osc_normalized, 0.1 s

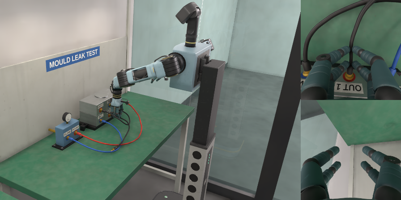R 451 -421 208, 60 -22 -77, 28 96 -5, 45, tips 19 -31 131, 19 31 131, -19 30 131, -19 -31 131. L 493 50 61, -2 -1 -100, -8 100 -1, 2, tips 19 10 133, 19 -9 132, -19 -11 132, -19 10 132. Base. Camera -482 1637 948, 39 -84 -38, -90 -44 7

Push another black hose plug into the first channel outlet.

[0.000, 0.000, 0.000, 0.000, 0.000, 0.000, 0.19, 0.000, 0.000, 0.000, 0.000, 0.000, 0.000, 0.000, 0.000, 0.000, 0.000, 0.000, 0.000, 0.000, 0.000, 0.000, 0.000, 0.000, 0.000, 1.00, 0.000, 0.000, 0.000, 0.000, 0.000, 0.000, 0.000, 0.000, 0.000, 0.000, 0.000, 0.000, 0.000, 0.000, 0.000]
